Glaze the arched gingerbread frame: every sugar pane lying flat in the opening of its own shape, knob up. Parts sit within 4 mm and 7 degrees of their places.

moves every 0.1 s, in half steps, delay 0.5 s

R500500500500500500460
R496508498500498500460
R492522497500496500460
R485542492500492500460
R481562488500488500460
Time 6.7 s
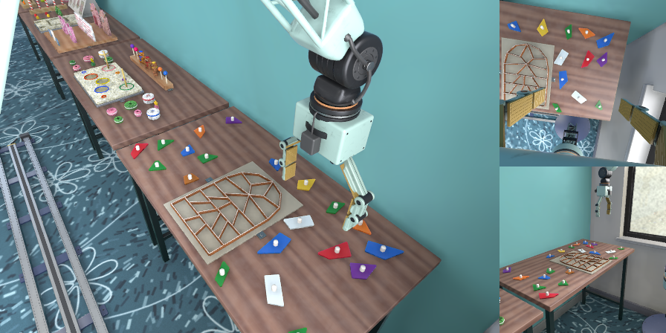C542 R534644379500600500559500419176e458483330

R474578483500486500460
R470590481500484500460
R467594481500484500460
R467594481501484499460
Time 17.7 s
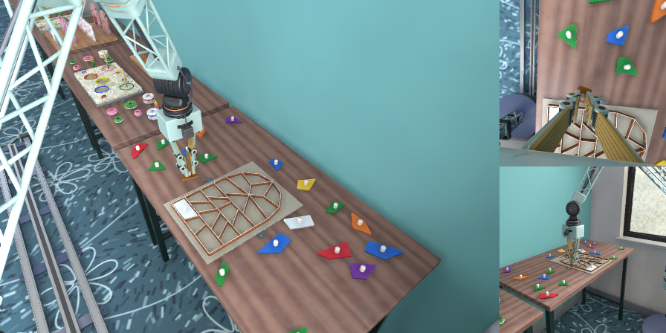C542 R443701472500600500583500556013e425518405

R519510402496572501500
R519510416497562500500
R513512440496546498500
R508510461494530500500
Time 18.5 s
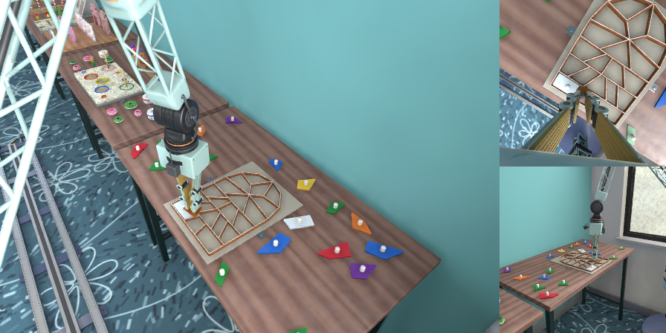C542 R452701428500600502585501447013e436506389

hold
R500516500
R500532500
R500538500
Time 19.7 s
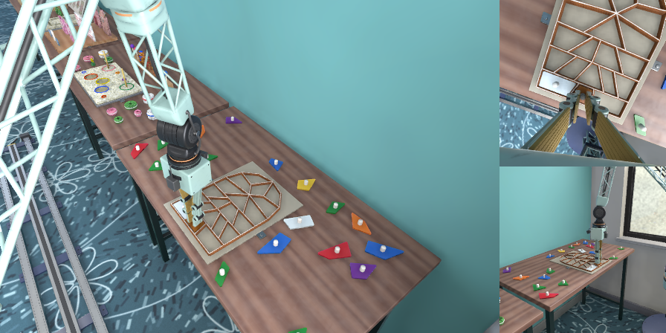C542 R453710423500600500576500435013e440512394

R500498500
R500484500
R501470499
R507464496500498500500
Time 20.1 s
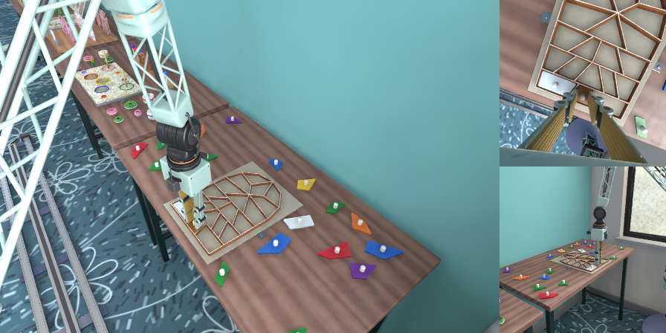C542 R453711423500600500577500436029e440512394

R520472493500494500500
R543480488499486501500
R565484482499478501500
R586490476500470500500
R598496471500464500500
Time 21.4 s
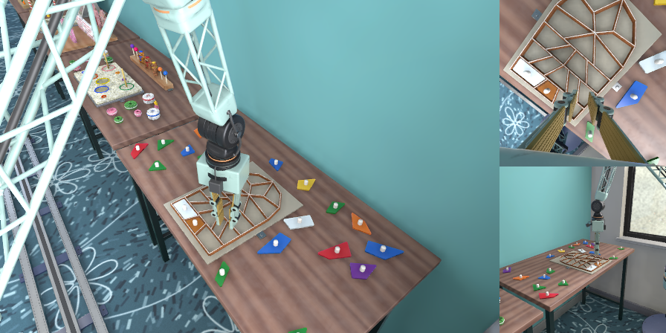C542 R482702414499600501595502467029e457508379

R558512483499480496500
R539512489499486496500
R516508494
hold
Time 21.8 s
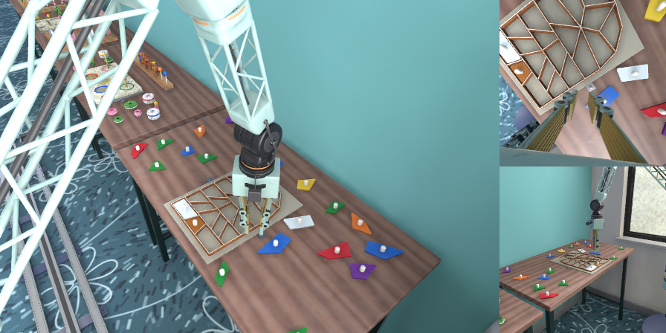C542 R503703408498600501600502494029e471511372

R500500500500500497500
hold
hold
R501514501
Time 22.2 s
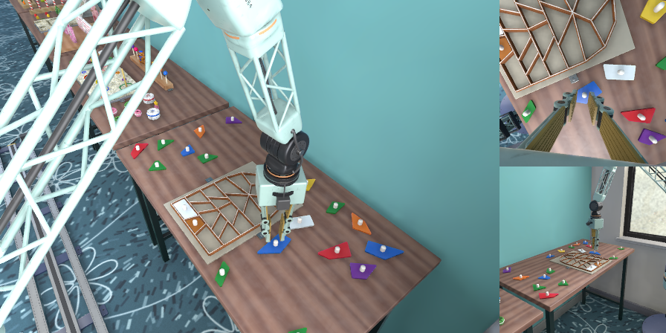C542 R516706404498600500599502510030e479515368

R501528501
R500534500
R499524499500500500482
R500512500
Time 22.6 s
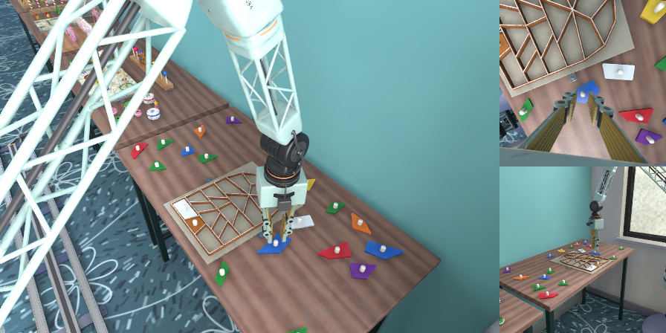C542 R517706403500600500599500511030e479515369

hold
hold
R500498500
R500484500
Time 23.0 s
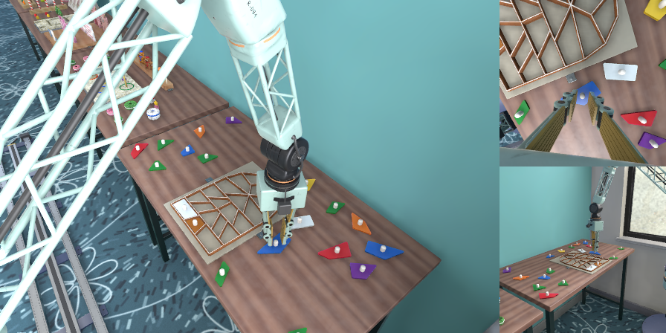C542 R517710403500600500599500511029e481518371

R499470501
R498458504500506500500
R495458510500514500500
R489464518500530500500
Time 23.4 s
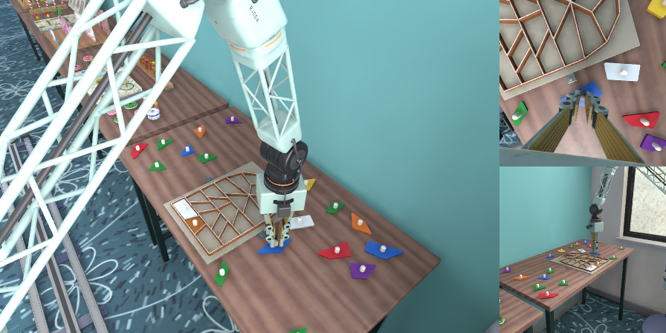C542 R517712403500600500599500511013e482520371

R484472527500544500500
R481484536499558501500
R479492540499568501500
R478498544500572500500
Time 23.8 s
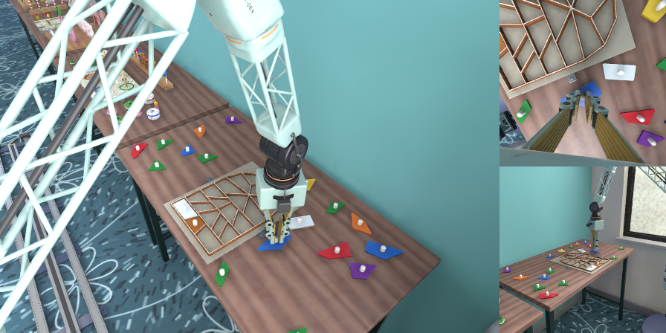C542 R517707404500600500600500510013e480516369

R476500543500572500500
R476500543501572501500
R476500543501574501500
R478502541503572500500
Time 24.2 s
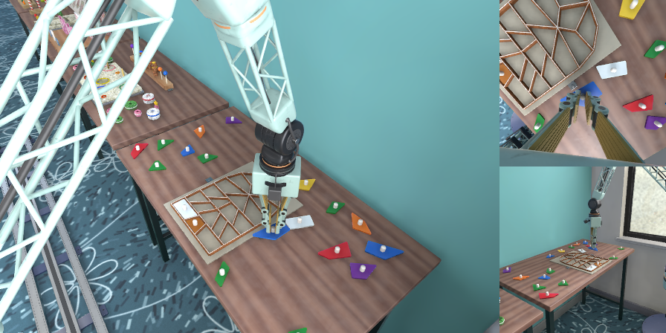C542 R514701409500600500598500480013e474512370

R476502543503572500500
R476502543501572501500
R476504543500572500500
R481506539500566500500
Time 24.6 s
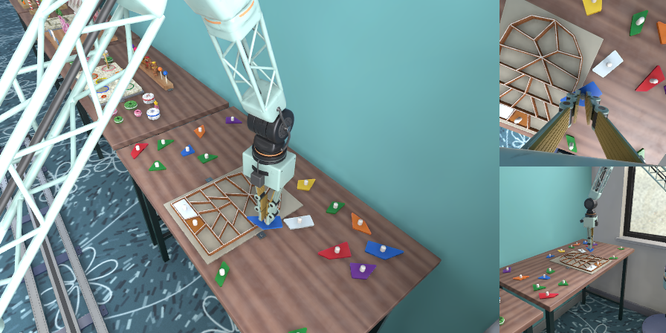C542 R509700418500600499575499434013e470513375

R484506533503556500500
R489506523503540500500
R491506514503526500500
R495504507501514501500
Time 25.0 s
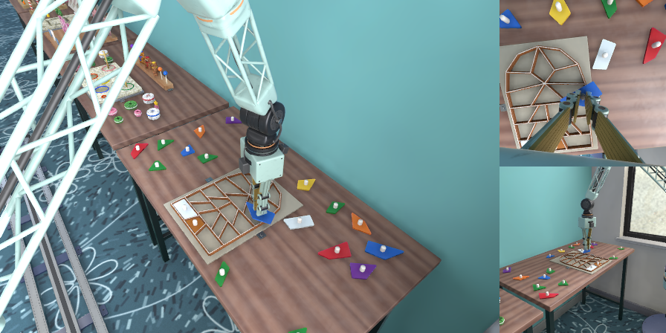C542 R505701427500600500531500405013e467515380

hold
hold
hold
R501516501
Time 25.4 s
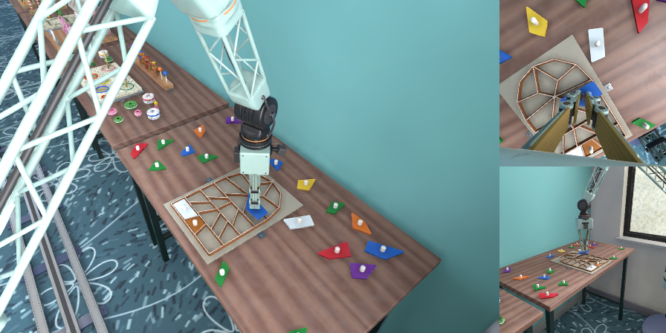C542 R501702434500600499490499400013e464517385

R501530501
R501536501
R500528500
R499520499501500499500
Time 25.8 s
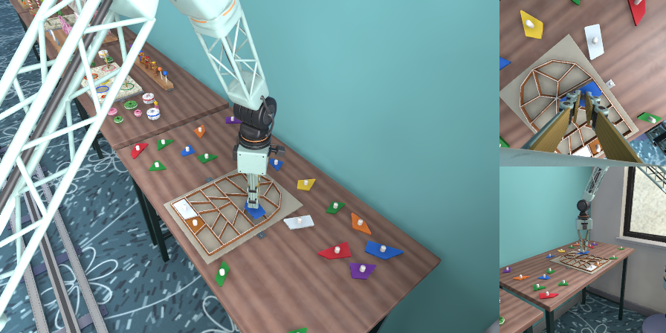C542 R500703435500600500484500401013e464517385

R500516500501500499516
hold
hold
hold
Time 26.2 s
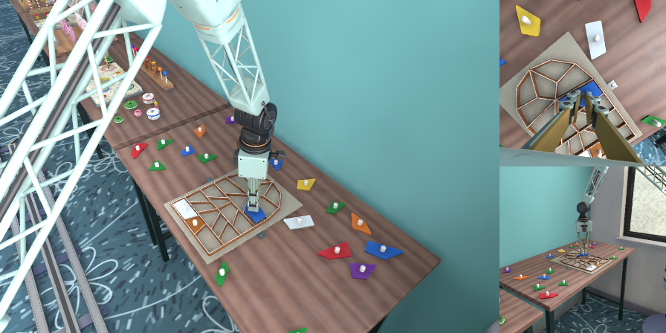C542 R501708435499600500484500401013e466521388

R499498499
R500486500
R500472500
R509468498500496500500
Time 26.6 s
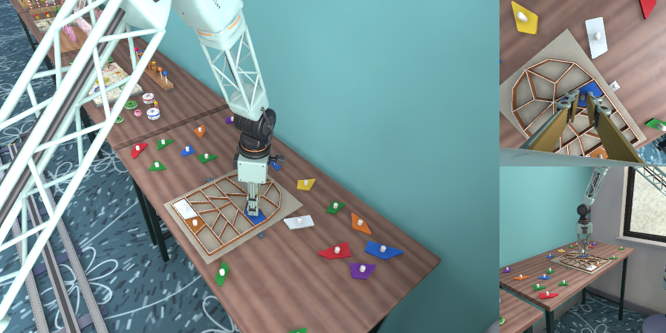C542 R501711435500600500484500401028e467523389

R519476494499490501500
R539486492499478501500
R556492487500466500500
R576498483500454500500
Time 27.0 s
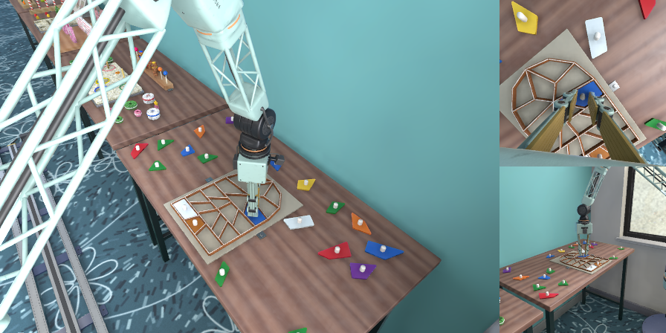C542 R501710435500600501484500401029e466522388

R586500479500448500500
R592502479499446499500
R589504479500446497500
R582506480500450497500
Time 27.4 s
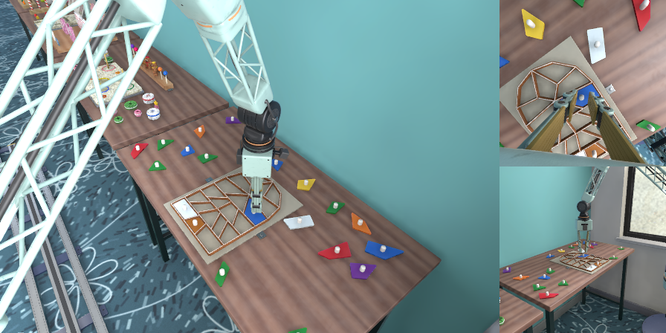C542 R504704434500600500492500400030e467519385

R570506483500458497500
R552510489500470497500
R533508492500480497500
R514504495500490497500
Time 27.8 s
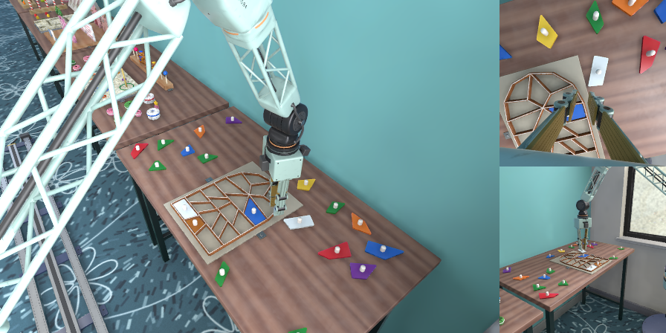C542 R521704430499600500527500404029e477523380

R504500499500496497500
hold
hold
R500516500
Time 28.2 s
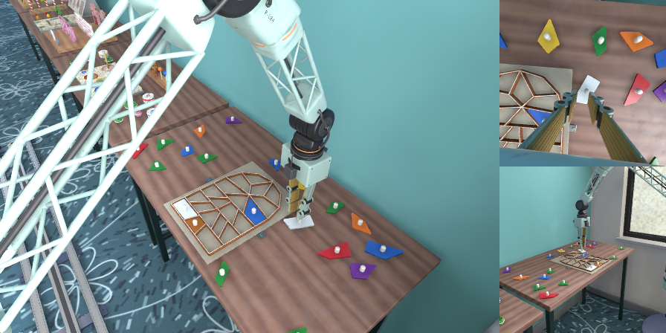C542 R536706426499600500555501417029e485527377

R500530500
R500534500
R500524500500500500482
hold
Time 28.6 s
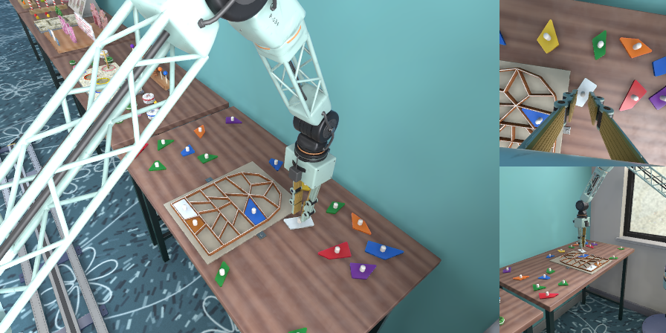C542 R538706425500600500559500420029e486528376

R500504500
hold
hold
hold
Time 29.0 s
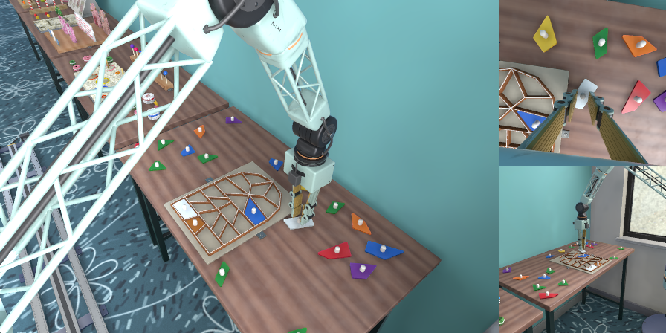C542 R538711425500600500559500420030e488531378

R500498500
R500482500
R499464501
R490450498500504500500
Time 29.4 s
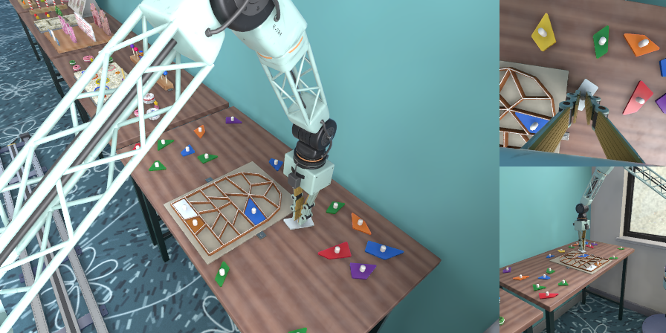C542 R538712425500600500559500420013e488532379

R479450495500510500500
R458456489500518500500
R438464485500526500500
R418480480499536501500
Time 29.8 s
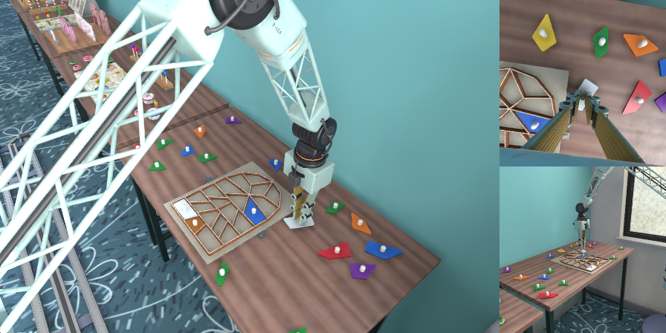C542 R538710425500600500559500420013e488531378

R405488475499542501500
R399496475499544501500
R399498475499544501500
R399500475498544504500
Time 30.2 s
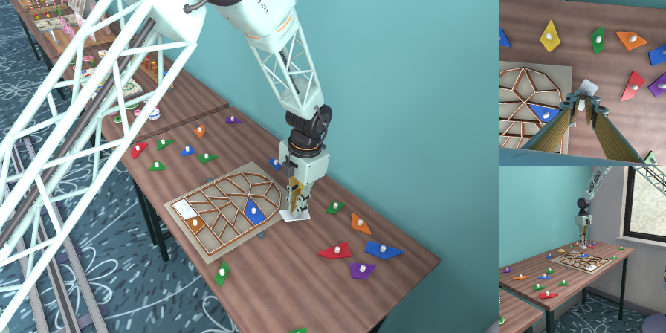C542 R532700424500600501552500414013e482522375

R399500475498546504500
R399502475498546504500
R399504475498544504500
R399506475498544504500
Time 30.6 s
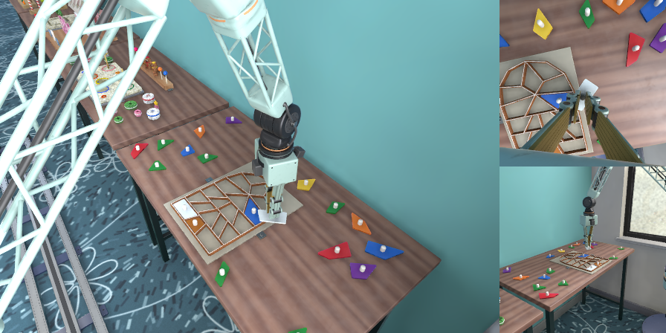C542 R512698419502600501524500403013e471513374

R399510475498544504500
R409514477498540504500
R422514479498534504500
R444514486500524503500
